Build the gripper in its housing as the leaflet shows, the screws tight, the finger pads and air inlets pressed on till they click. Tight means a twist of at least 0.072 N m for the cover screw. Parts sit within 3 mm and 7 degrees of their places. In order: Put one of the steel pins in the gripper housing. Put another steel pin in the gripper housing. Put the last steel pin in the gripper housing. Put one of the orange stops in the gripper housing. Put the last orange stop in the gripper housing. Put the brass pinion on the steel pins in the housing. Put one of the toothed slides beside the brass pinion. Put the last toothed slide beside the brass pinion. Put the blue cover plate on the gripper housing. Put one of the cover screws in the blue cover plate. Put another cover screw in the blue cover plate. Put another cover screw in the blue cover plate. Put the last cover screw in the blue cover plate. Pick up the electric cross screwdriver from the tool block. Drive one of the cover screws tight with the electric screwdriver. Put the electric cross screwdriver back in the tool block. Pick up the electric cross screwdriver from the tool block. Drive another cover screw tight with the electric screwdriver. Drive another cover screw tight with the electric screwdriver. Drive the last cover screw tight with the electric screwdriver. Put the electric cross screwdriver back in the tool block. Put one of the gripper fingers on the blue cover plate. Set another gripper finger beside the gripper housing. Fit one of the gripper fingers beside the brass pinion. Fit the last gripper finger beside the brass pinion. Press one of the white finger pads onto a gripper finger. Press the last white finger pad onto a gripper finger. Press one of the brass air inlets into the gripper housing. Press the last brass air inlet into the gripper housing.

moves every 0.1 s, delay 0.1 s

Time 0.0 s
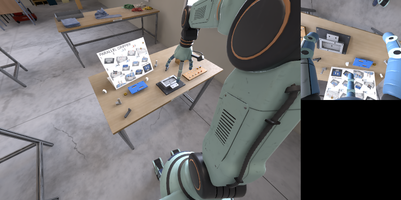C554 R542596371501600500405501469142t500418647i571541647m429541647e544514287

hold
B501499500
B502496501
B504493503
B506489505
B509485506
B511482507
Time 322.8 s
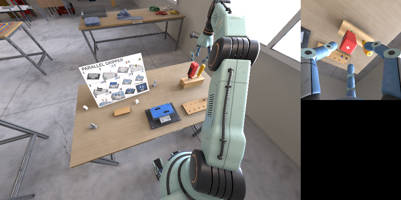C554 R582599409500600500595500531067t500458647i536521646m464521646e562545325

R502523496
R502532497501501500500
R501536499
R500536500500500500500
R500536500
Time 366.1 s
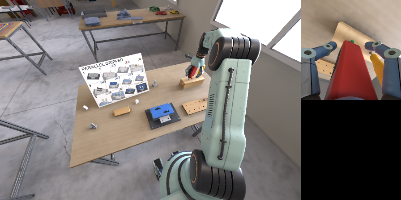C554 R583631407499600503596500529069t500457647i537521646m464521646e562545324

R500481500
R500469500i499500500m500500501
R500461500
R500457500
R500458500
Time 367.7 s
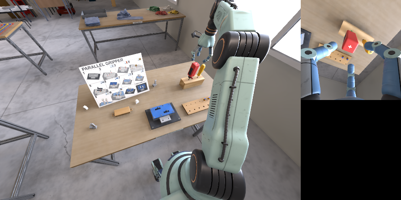C554 R583598407499600503596501529068t500458647i536521646m464521647e562541321

B500522500
B500527500
B500530499
B500533499
B500533500
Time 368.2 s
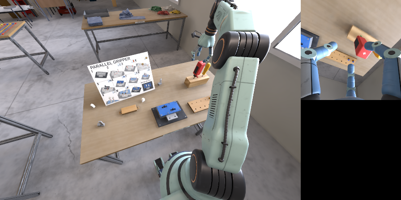C554 R583597407499600503596500529068t500458647i536521646m464521647e563540321

B500533500
B500532500
B500530499
B500526499
B500521500
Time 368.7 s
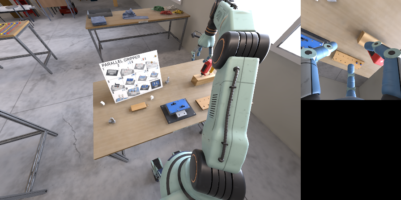C554 R583597407499600503596500529068t500458647i536521646m464521647e562540321

B500515500
B500509500
hold
hold
hold
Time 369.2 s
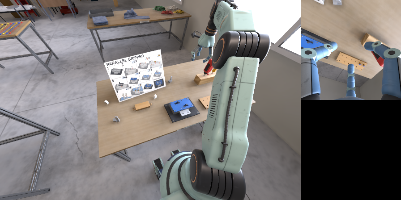C554 R583597407499600503596500529068t500458647i536521646m464521647e562540321

hold
hold
hold
hold
R496500501500498501500t500503500i498499500m502498500
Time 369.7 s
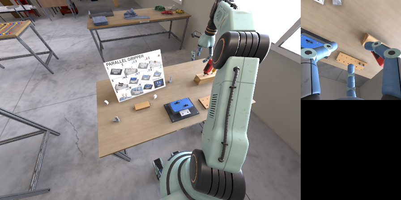C554 R583597407499600503596500529068t500458647i536521646m464521647e562540321

R489501503500496502500t500512500i490494500m511494500
R479508505500492504500t500512500i490494500m511494500
R471516508500489507500t500512500i490494500m511494500
R466522510500487508500t500505499i494497499m506496498
R464526510499486508500t500518493i478487490m522487489
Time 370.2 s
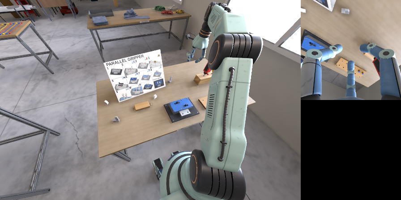C554 R570603410489599502589509544041t500472647i525515646m476514647e559544324

R464531509499487508500t500505499i495497499m506496498
R466533509499488508500t500515494i483490491m518490491
R468535509499488507500t500493504i509505505m490506506
R470537509498489507500t500493503m490506505
R475540508498490506500
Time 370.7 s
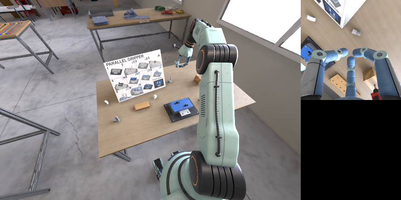C554 R553620415477597496576521562018t500481644i514508643m487508643e556553331

R479543506499491505500i505503502
R484542504499494504500m498501500
R490538503500497502500
R495529502500499501500
R499517500
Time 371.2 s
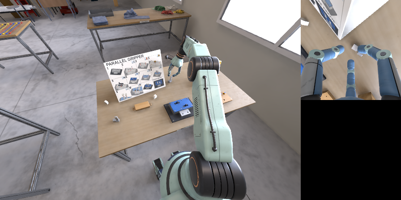C554 R544642417471595490566527570036t500474647i522513647m477513646e554569338

R500508499
hold
hold
hold
R503506501500499500500
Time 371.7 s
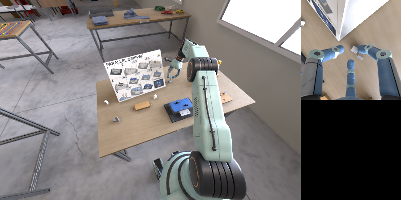C554 R543645417471595490566528570036t500474647i522513647m477513646e554570338

R505514502500498500500
R503524501
R501530500
R500527500
R500518500
